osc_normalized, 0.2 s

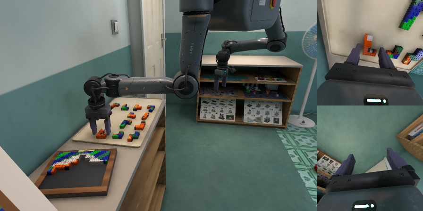R 267 -379 29, 0 0 -100, 0 100 0, 94. L 322 509 29, 0 0 -100, -76 -64 0, 52. Base. Camera -403 839 481, 67 -62 -40, -69 -72 -2

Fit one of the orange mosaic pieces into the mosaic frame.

[0.000, 0.000, 0.000, 0.000, 0.000, 0.000, -1.00, 0.001, 0.001, -0.024, 0.000, 0.000, 0.000, -0.12, 0.000, 0.000, 0.000]
